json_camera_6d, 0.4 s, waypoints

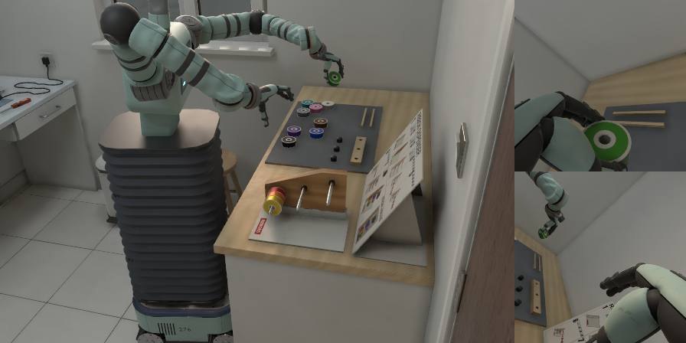R 55 -168 1338, 41 56 72, 63 -75 22, 81, tips 13 -10 103, 18 89 104, 3 90 105. L 290 -356 1857, 14 85 51, -83 38 -40, 50, tips 13 -13 104, 18 -77 107, 3 -75 105. Base. Camera 875, -5 -86 -51
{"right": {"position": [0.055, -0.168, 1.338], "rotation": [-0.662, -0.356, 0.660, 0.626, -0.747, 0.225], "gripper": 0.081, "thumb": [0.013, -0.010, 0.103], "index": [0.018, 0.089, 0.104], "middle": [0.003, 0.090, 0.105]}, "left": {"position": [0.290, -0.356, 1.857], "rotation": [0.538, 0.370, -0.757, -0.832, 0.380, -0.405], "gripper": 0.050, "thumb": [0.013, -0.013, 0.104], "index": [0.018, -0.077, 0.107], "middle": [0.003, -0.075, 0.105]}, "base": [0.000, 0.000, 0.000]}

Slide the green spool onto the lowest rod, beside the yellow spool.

{"right": {"position": [0.055, -0.167, 1.337], "rotation": [-0.662, -0.356, 0.660, 0.625, -0.747, 0.224], "gripper": 0.081, "thumb": [0.013, -0.010, 0.103], "index": [0.018, 0.089, 0.104], "middle": [0.003, 0.090, 0.105]}, "left": {"position": [0.277, -0.364, 1.822], "rotation": [0.502, 0.475, -0.723, -0.862, 0.346, -0.371], "gripper": 0.035, "thumb": [0.012, -0.024, 0.103], "index": [0.018, -0.076, 0.108], "middle": [0.004, -0.064, 0.104]}, "base": [0.000, 0.000, 0.000]}
